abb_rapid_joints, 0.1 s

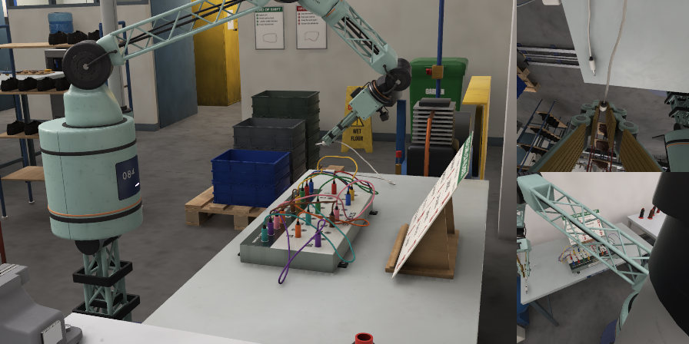R joints -29 67 68 29 85 22, 645 526 151, -71 15 -68, -14 -99 -7, 13. Torso joints 235. Base. Camera 1190 -1620 633, -35 90 -26, 94 35 -4
MoveAbsJ [-28.9,66.5,68.3,28.8,84.9,22.4], vmax, fine, tool0;
g_MoveTo 13.4;
Set_torso [235.3];
Set_base [0.0,0.0,0.0];

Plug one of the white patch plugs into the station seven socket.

MoveAbsJ [-27.3,60.2,76.9,28.3,77.1,21.2], vmax, fine, tool0;
g_MoveTo 0.3;
Set_base [0.0,0.1,0.0];
